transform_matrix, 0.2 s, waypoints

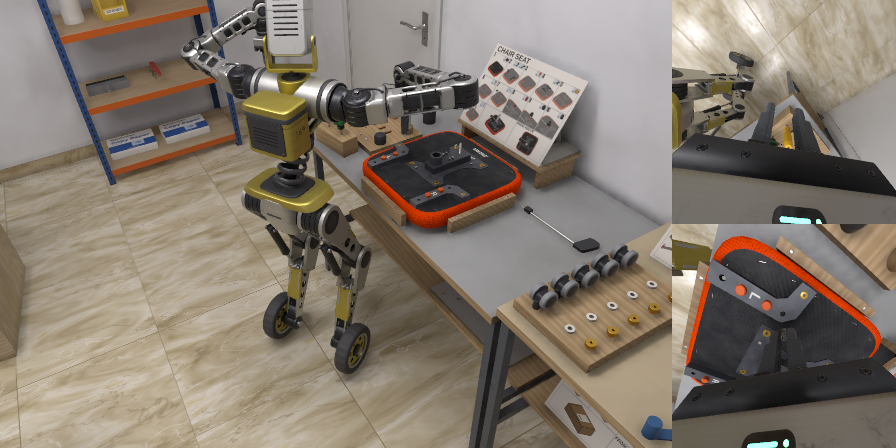R 341 -222 180, 0 -1 -100, 96 26 0, 10. L 317 332 331, 0 0 -100, 98 18 0, 26. Base. Camera -1186 -997 1127, 63 46 -62, 54 -84 -7
right matrix: -0.264 0.965 -0.001 0.341 0.965 0.264 -0.006 -0.222 -0.006 -0.003 -1.000 0.180; gripper: 0.010
left matrix: -0.176 0.984 0.000 0.317 0.984 0.176 0.002 0.332 0.002 0.001 -1.000 0.331; gripper: 0.026
base: 0.000 0.000 0.000

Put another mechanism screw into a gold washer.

right matrix: -0.266 0.964 0.000 0.325 0.964 0.266 -0.001 -0.243 -0.001 0.000 -1.000 0.160; gripper: 0.000
left matrix: -0.176 0.984 0.001 0.317 0.984 0.176 0.002 0.332 0.002 0.001 -1.000 0.332
